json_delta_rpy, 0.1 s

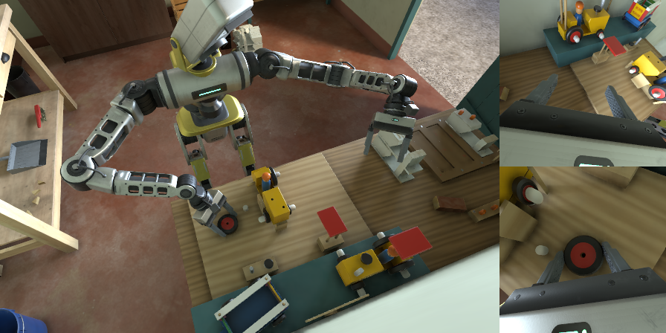R 460 -80 40, 42 40 -82, 68 -74 -1, 70. L 493 436 218, 62 -48 -62, -61 -79 0, 90. Base. Camera 809 -86 918, -52 15 -84, 34 94 -5

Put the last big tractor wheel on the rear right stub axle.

{"right": {"position": {"x": -3.4, "y": -0.4, "z": 6.6}, "rotation": {"roll": 2.4, "pitch": 1.9, "yaw": -2.6}, "grip": 0.55}}
